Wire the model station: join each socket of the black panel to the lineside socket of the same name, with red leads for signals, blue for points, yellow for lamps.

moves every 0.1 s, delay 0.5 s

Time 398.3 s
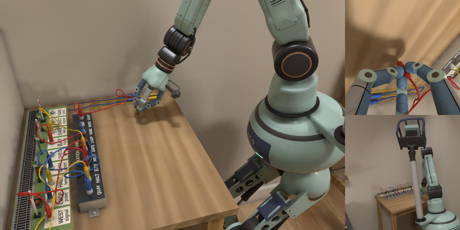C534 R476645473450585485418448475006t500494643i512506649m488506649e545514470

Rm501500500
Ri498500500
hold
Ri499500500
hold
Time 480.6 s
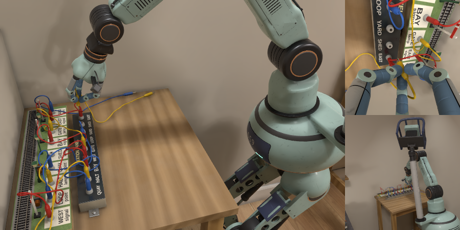C534 R434624451457590510411456511005t500491645i510506645m490505645e534522458

R499509503
R499506503
hold
hold
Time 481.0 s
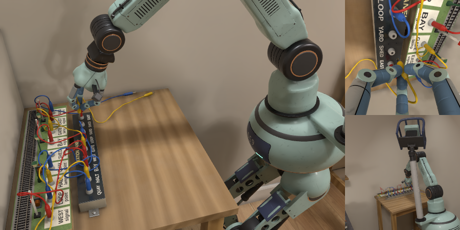C534 R434630450457590510411456511005t500491645i510506645m490505645e532524457

Rt500506497
hold
hold
R500503501499500498500
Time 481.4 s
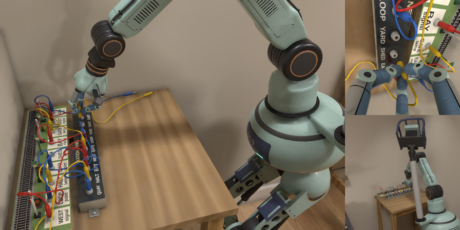C534 R434633451457590510411456511005t500491645i510506645m490505645e530526457

R500506501499500497500
R499506501499500498500
R499504500
R500503501t500512493i481490488m519490488
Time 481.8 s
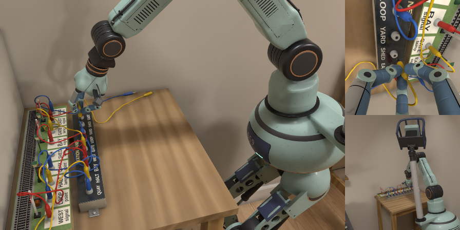C534 R434633451457590510411456511005t500491645i510505645m490505645e530526457

R500502501
R499502501
R499502501
R500502500
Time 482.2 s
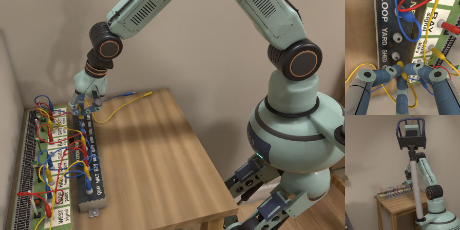C534 R434635452459591509410459511005t500491645i510505645m490505645e529527457

R500502500
R500502500
hold
hold
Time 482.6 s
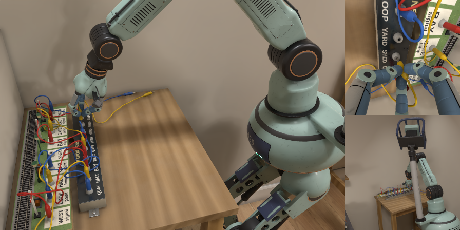C534 R434636452459591509410459511005t500492645i511505645m490504645e528527457

R500502499
R500504499
R500505500
R500505500
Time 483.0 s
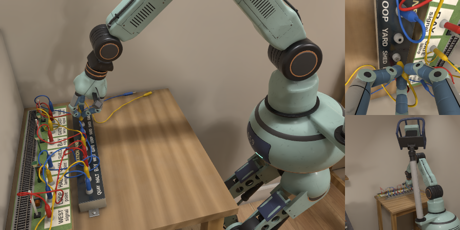C534 R434637452459591509410459511005t500492644i511505645m490504645e528528457

hold
hold
Rt500511494
R499500500500500499500t500506496i486493492m514494492
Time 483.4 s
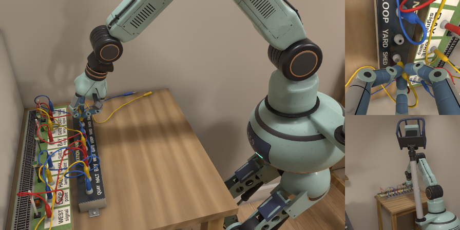C534 R434637452459591509410458511005t500492644i511505645m490504645e528528457

R499498501500497494500t500498500i496499498m504499498
R498497501499493490500t500493502i503503501m497504501
R497495501498491488500t500492502i503504501m496505501
R497494501498491488500i503504501m496505501
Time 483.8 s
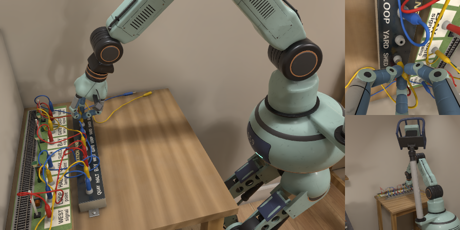C534 R434638452459591509410458511005t500492644i511505645m490504645e527528457

R497494500499491488500t500497501
R498495500499491487500i501500500m499501500
R498495501499491487500
R497496501499492489500
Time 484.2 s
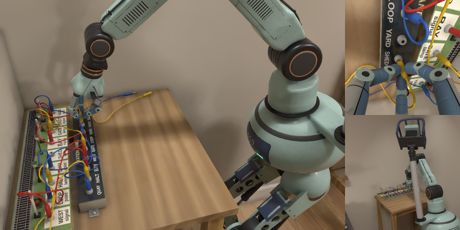C534 R434638452469595506405468505010t500488645i513506646m488505646e526530458

R498498500499495493500
hold
hold
hold
